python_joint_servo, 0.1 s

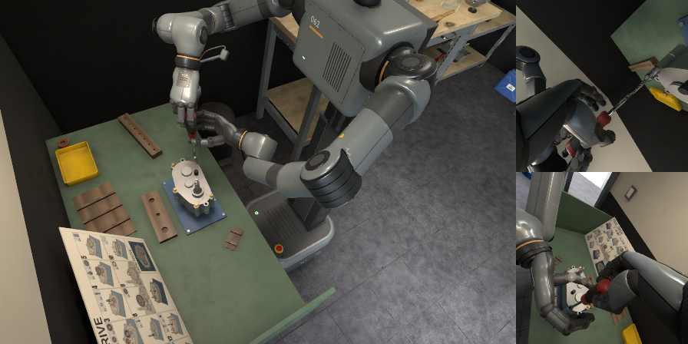R joints 22 51 -16 117 -113 75 171, 470 -109 1155, 0 1 -100, 64 77 1, 23, tips 17 27 123, 25 67 125, 6 67 125, -14 42 56. L joints 75 36 -119 103 -65 -52 51, 469 -112 1084, 94 -35 -1, 35 93 14, 52, tips 17 -12 123, 27 -81 125, 6 -81 124, -16 -81 121. Torso joints 844. Base. Camera 682 495 1807, -36 -45 -82, -86 50 10
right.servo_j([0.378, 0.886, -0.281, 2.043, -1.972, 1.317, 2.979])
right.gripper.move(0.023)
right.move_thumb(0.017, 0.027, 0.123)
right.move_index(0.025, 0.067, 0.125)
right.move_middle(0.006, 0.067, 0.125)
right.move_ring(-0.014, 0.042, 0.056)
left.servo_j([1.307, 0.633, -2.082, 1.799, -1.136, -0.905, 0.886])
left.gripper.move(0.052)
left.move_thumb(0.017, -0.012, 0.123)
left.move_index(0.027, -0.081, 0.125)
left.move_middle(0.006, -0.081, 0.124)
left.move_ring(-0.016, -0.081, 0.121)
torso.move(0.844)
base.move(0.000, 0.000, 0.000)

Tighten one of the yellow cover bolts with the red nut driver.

right.servo_j([0.339, 0.792, -0.210, 2.056, -2.060, 1.408, 2.977])
right.gripper.move(0.010)
right.move_ring(-0.013, 0.042, 0.056)
left.servo_j([1.307, 0.633, -2.081, 1.798, -1.135, -0.904, 0.886])
left.move_index(0.026, -0.081, 0.124)
